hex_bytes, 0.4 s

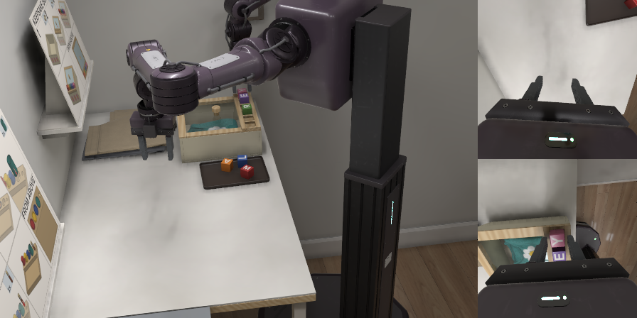R -37 962 2026, 0 100 0, 99 0 12, 40. L -260 898 1504, 0 100 0, 99 0 -12, 58. Base. Camera 1096, -3 52 85, 100 5 0

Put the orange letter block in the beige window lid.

6F87B36F3802801714A2E8048027FF800800800788800800800
